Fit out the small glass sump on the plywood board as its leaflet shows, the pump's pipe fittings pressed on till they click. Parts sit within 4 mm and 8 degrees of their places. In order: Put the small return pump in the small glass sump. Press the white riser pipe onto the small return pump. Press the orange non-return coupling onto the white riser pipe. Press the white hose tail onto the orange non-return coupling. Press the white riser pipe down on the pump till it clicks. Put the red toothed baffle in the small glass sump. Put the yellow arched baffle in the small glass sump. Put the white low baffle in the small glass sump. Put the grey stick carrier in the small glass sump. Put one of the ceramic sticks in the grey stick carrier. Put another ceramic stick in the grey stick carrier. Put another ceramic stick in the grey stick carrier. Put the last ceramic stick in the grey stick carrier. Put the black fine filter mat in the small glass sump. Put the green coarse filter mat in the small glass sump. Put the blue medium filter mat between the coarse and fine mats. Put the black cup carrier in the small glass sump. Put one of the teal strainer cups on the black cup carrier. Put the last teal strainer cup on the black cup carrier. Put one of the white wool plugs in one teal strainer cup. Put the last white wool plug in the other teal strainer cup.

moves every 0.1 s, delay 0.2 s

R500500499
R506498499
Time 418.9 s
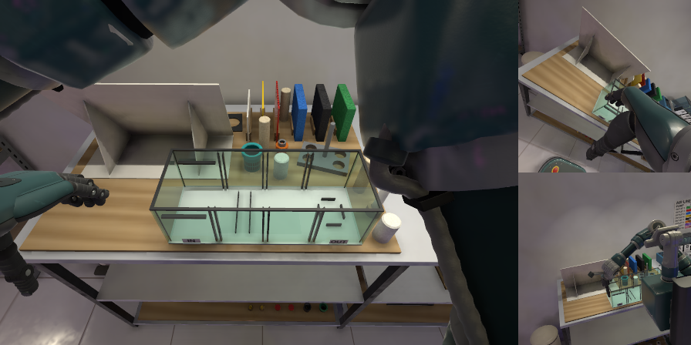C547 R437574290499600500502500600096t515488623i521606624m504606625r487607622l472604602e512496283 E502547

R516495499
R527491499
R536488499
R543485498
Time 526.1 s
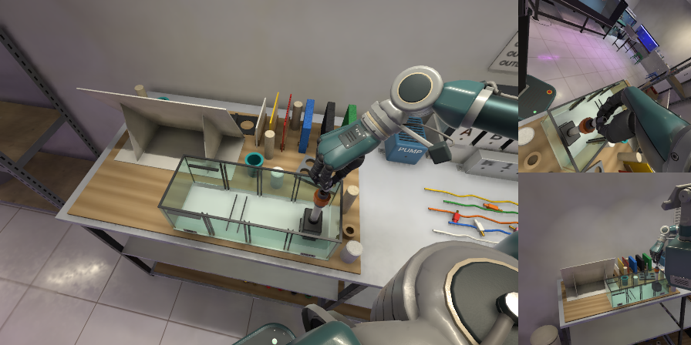C554 R539614325493600502405494468009t515534624i524556625m507559625r490543556l478542551e618552277 E472554

R499505498
R499505498
R499505499
R499506500
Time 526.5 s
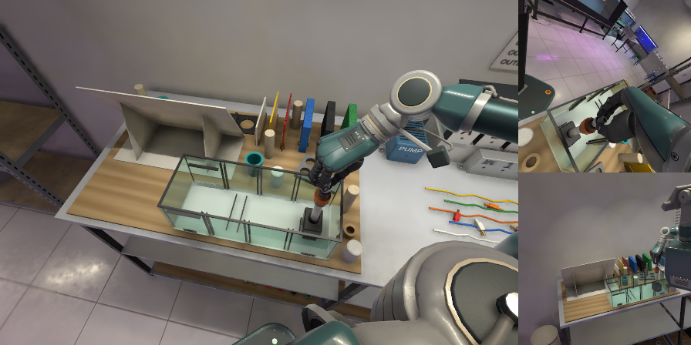C554 R538615325492600503405493468009t515534624i524556625m507559625r490543556l478542551e618552277 E472554

R500506499
R500505499
R499504499
R499504499
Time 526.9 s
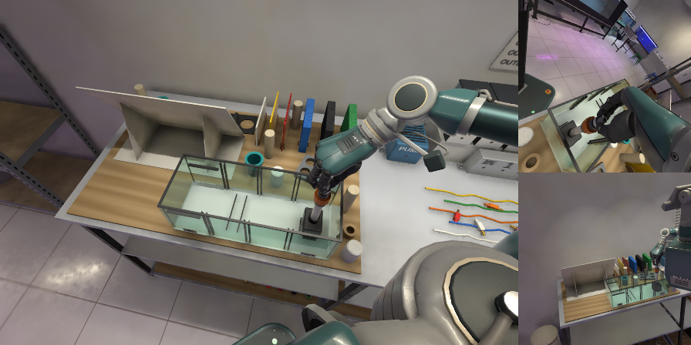C554 R539618325492600503405493468009t515534624i524556625m507559625r490543556l478542551e618552277 E472554

R499504499
R499505499t502510497i499498499m499490495
Rt502512497i499497499m499489495
Rt502513496m499488494
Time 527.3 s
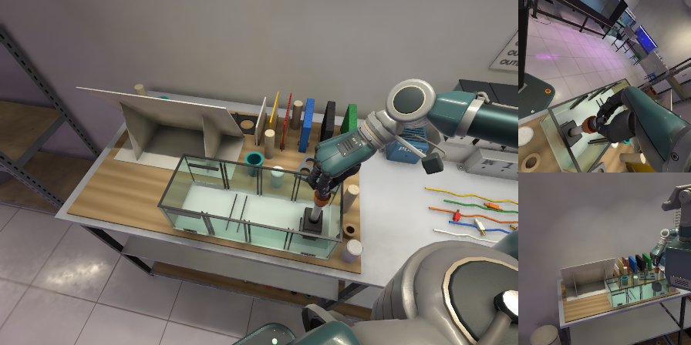C554 R538619326491600503405493468009t515534624i523555625m507559625r490543556l478542551e618552278 E472554

hold
hold
R500506499
R500507499
hold
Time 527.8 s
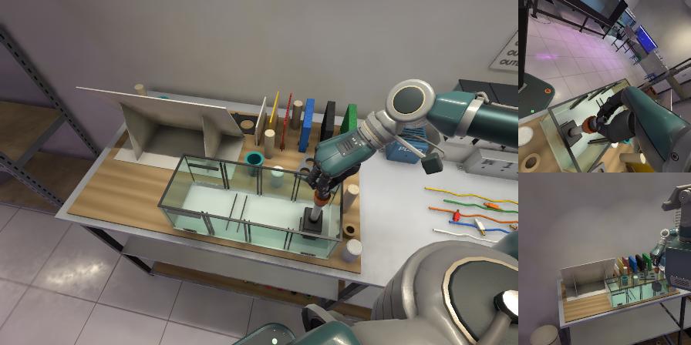C554 R538619326491600504405493468008t515534624i523555625m506559625r490543556l478542551e618552278 E472554

R500508499
Rt501514496i499494498m500492497
hold
hold
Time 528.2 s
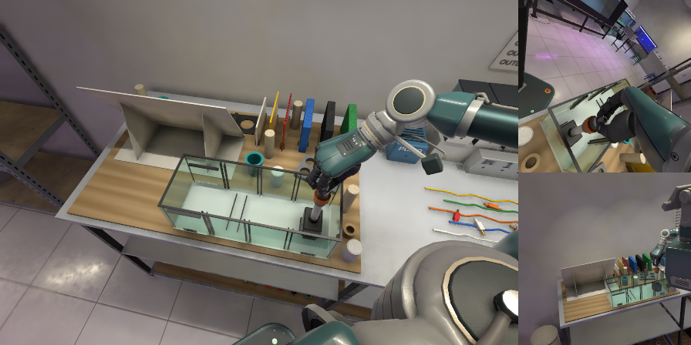C554 R539619326491600504405493468008t515535624i523555625m506559625r490543556l478542551e618552278 E472554

hold
R499509500
R499510500
hold
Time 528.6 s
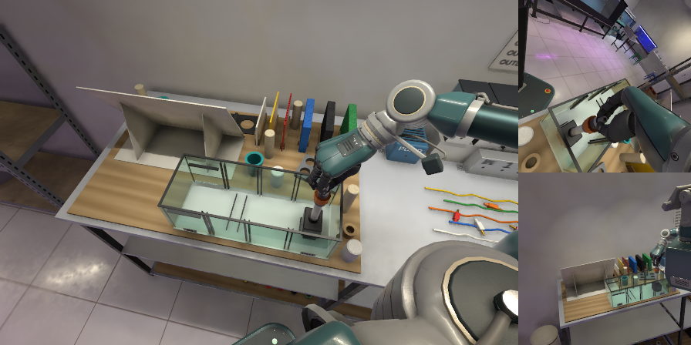C554 R538619326491600504405493468008t515535623i523555625m507559626r490543556l478542551e618552279 E472554

R500509499
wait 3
R500505500
R500501499
R500498499
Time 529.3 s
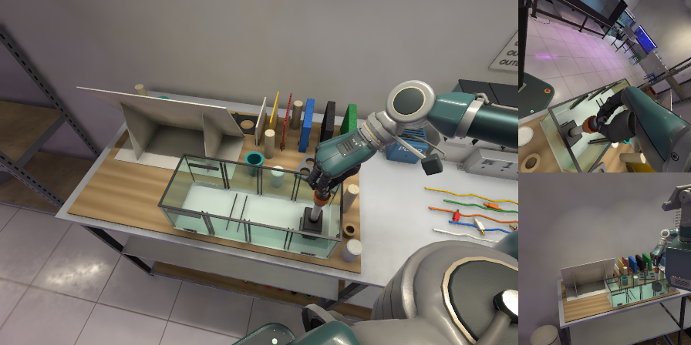C554 R539619326491600503405493468008t515535624i523555625m507559626r490543556l478542551e618552278 E472554

R499496499
Rt502511496i499495498
hold
hold
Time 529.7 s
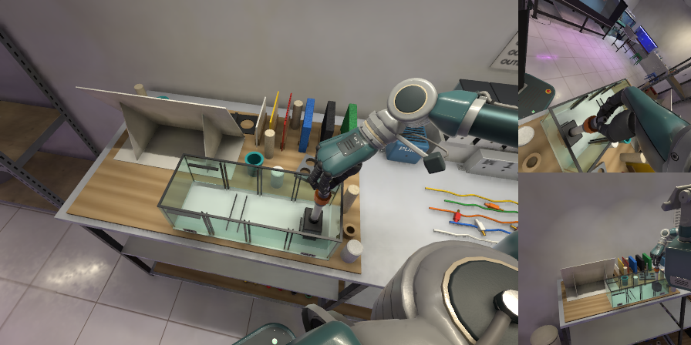C554 R539618325492600503405493468008t515535624i523555625m507560626r490543556l478542551e618552277 E472554

Ri499496498
Rt501509498i499497499m499494498
Rt500503499i500499499m500498499
Rt500499500i500501500m500501500
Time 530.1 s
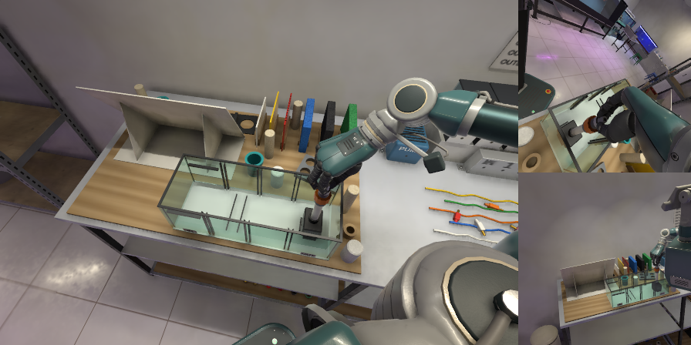C554 R539618325492600503405493468008t515535624i523555625m507560626r490543556l478542551e618552277 E472554

Rt500498500
Rt500498500i500502500m500502500
Rt500498500i500502500m500503500
Rt500495500i500507500m500507500r500499501l500499501
